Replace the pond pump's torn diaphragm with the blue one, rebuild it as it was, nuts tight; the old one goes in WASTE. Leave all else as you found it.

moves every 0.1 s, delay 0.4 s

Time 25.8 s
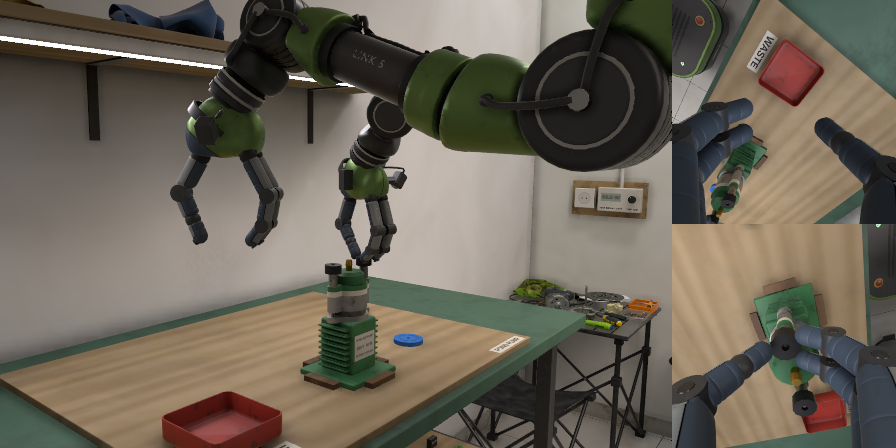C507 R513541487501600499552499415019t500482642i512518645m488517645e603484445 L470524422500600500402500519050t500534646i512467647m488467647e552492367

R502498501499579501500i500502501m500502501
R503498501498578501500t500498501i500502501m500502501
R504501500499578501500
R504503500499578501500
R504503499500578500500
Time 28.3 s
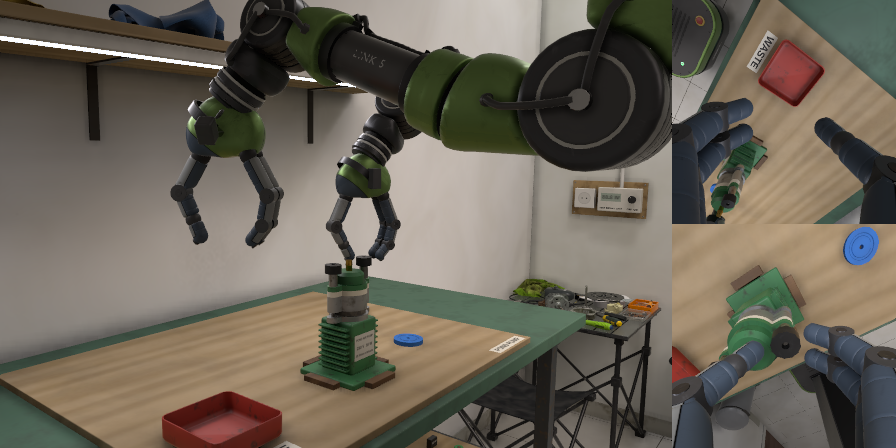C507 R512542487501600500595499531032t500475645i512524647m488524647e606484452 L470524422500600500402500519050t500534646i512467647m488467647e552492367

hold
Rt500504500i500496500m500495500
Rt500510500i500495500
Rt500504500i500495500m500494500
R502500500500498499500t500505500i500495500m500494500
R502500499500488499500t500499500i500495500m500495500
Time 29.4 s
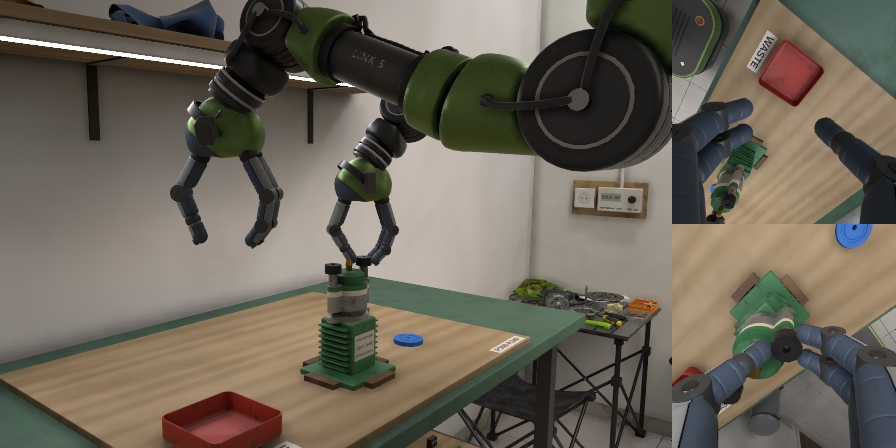C507 R512542487501600500597499525020t500481646i512518647m488517647e606484452 L469524422500600500402500519050t500534646i512467647m488467647e552492367

R501498500502422499500i500474488
R501498499502422499500
R502498499503421500500
R502498499503421500500
R502498499502421500500
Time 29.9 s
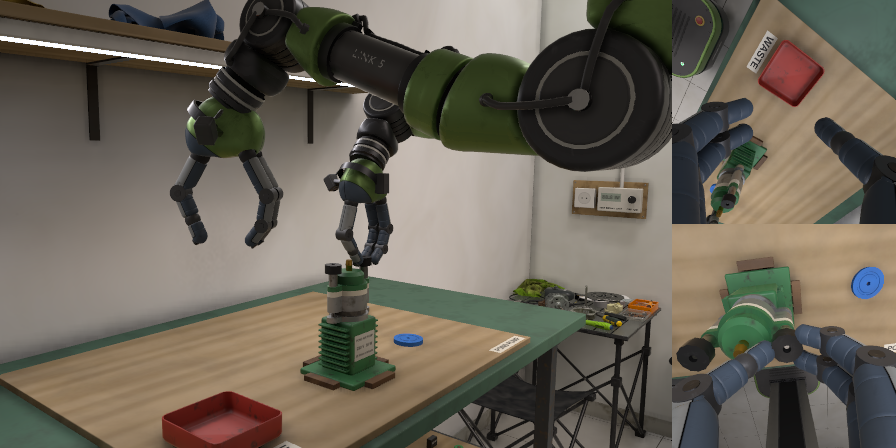C507 R513543486501600503551497586014t500485644i512517646m488515646e595475459 L469524422500600500402500519050t500534646i512467647m488467647e552492367

R502498499501421500500
R502498500500422499500
R502498499500421499500
R502498499500421499500
R502498499500421499500
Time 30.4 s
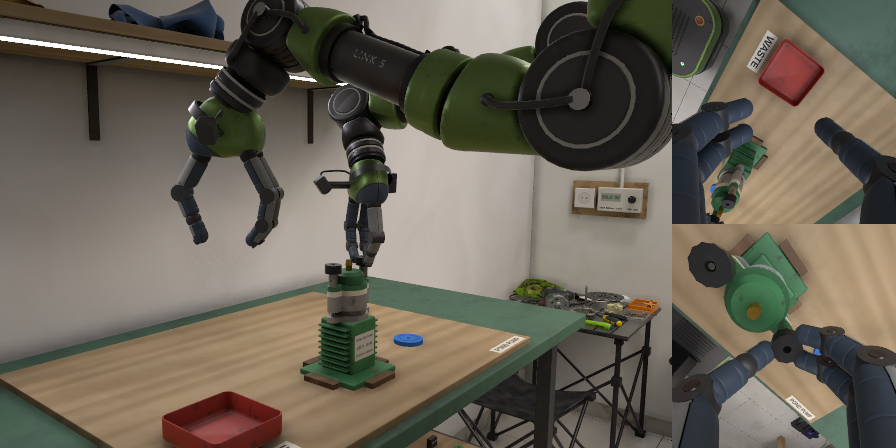C507 R513543487496600507453492588014t500485644i512517646m488515646e581460462 L470524422500600500402500519050t500534646i512467647m488467647e552492367

R502498499501421499500
R501498498501421498500
R501498498503421497500
R501498497504421496500
R501498497505421497500
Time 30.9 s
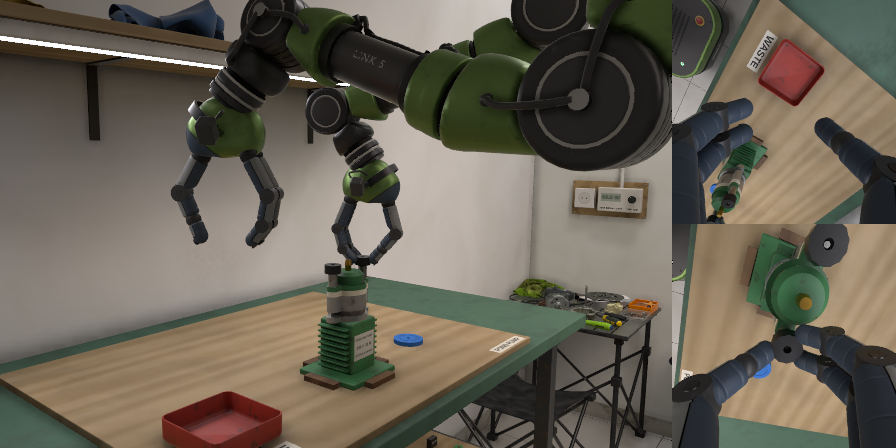C507 R513543487492600499401492506014t500485644i512517646m488515646e577457458 L469525423500600500402500519050t500534646i512467647m488467647e552492367

R501497497505421497500i500473487
R501497498505421499500
R501498498504421500500
R502498498503421501500
R502498498503423501500
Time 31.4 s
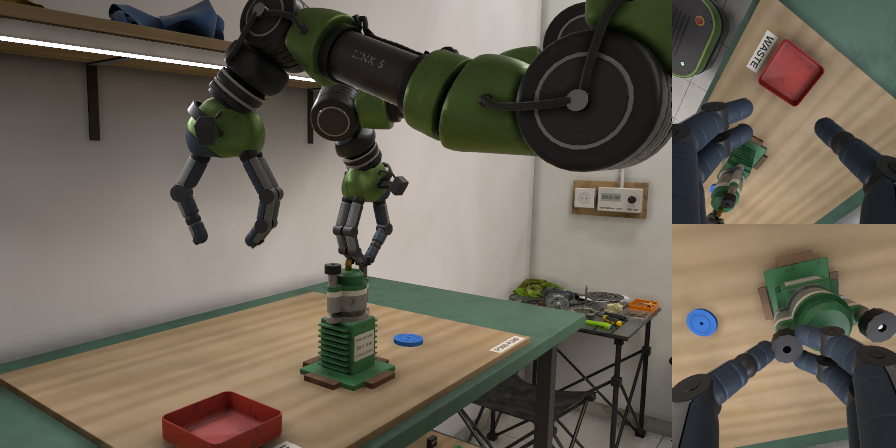C507 R513543487498600496443495418014t500485644i512517646m488514646e587472449 L469525422500600500402500519050t500534646i512467647m488467647e552492367

R501498499503432502500
R501498500502445502500
R501498500502464502500
hold
hold
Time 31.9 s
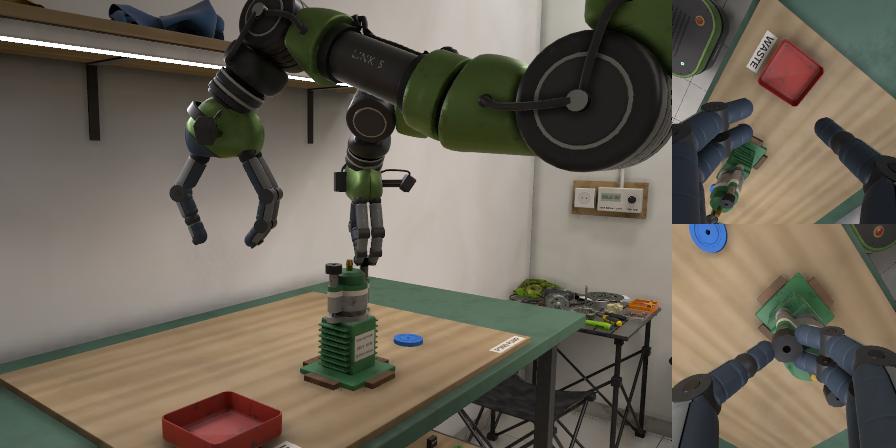C507 R513543487502600498540497408014t500485644i512517646m488514646e603484445 L469525422500600500402500519050t500534646i512467647m488467647e552492366

hold
hold
hold
R502499500500500500500
hold
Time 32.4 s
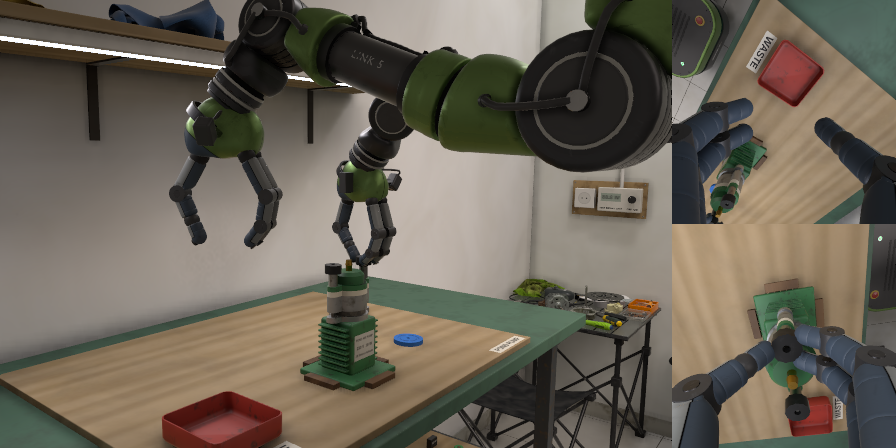C507 R512543487501600500572499431014t500485644i512517646m488514646e607486445 L469525422501600500402500519050t500534646i512467647m488467647e552492367

hold
hold
R502499500500500500500
hold
Rt500529484m500478490
hold
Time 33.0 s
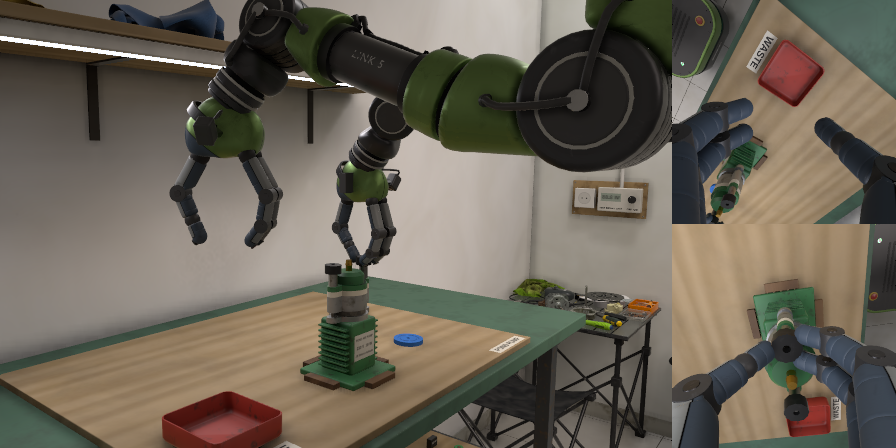C507 R512543487501600500573499431014t500485644i512517646m488514646e606486445 L469525422500600500402500519050t500534646i512467647m488467647e552492367

Rt500527486i500474488m500479491
Rt500514494i500487495m500490496
R503498500500500502500t500499500i500500501m500500501
R503496500501507502500t500499500i500502500m500502500
R503493500501518502500t500498500i500503500m500503500
R503490500500536501500t500498499i500504499m500504499
R502486500500554500500t500496500i500505500m500507500
R502487500500567500500t500494500
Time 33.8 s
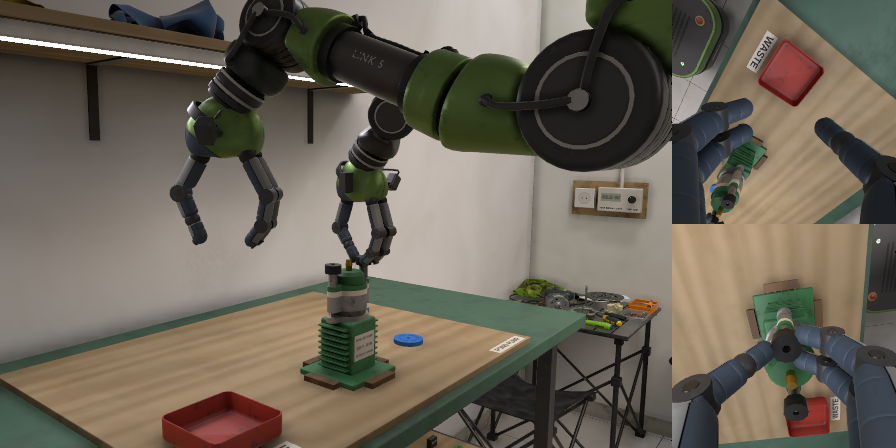C507 R512543487501600499573499431017t500482644i512518647m488515646e606486445 L469525422500600500402500519050t500534646i512467647m488467647e552492367

R501491501501574500500t500495501m500505501
R501495501501577500500
R501497501500578500500i500501500
R502497501499578501500
R503498501498578501500
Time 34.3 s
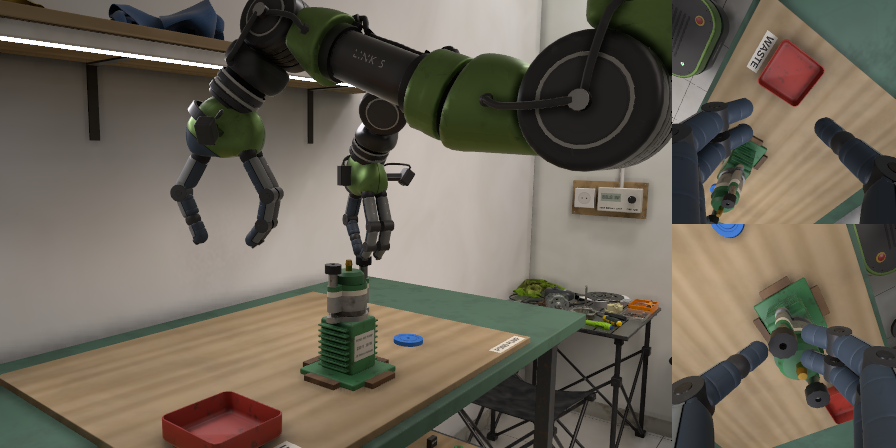C507 R513539487500600498525498403030t500476644i512523646m488522646e599481445 L470524422500600500402500519050t500534646i512467647m488467647e552492367

R504500500499578501500
R504502500499578501500
R504503500499578500500
R504502499500578500500
R504500499500578499500e473443531
